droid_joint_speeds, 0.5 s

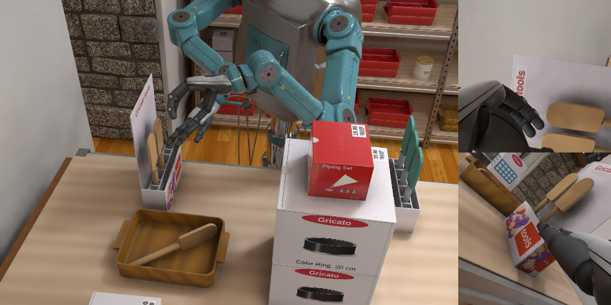R joints 81 -8 -98 82 -161 76 -94, 510 155 1156, 41 4 -91, 88 27 40, 29, tips 56 104 74, 27 143 97, 4 153 102. L joints 55 39 -18 100 53 -64 -34, 613 279 1365, 73 12 -68, -51 76 -41, 26, tips 15 -26 124, 21 -67 125, 4 -67 125. Torso joints 490. Camera 1095 1087 2041, -47 -61 -64, -80 61 0

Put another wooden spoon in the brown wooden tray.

[0.00, 0.00, 0.00, 0.00, 0.00, 0.00, 0.00, 0.85, 0.000, 0.000, 0.000, 0.000, 0.000, 0.000, 0.000, 0.000, 0.000, 0.15, 0.02, -0.12, -0.13, 0.48, -0.05, -0.77, 0.73, 0.000, 0.000, 0.000, 0.000, 0.000, 0.000, 0.000, 0.000, 0.000, 0.000]
